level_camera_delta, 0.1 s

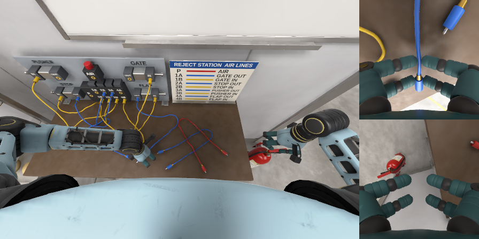R 391 545 163, 0 100 0, -95 0 31, 20, tips 19 -18 109, 19 18 109, -19 18 109, -19 -18 109. L -170 663 152, 0 100 0, 74 0 -67, 4, tips 19 11 107, 19 -10 107, -19 -13 107, -19 13 108. Base. Head 1 62. Camera 676, 0 88 47, 100 0 0

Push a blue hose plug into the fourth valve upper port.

R500500500500500500501t500499499i500500500m500500500r500500500 L500500500500500500519t500510502i500490502m500494502r500507502 B500500500
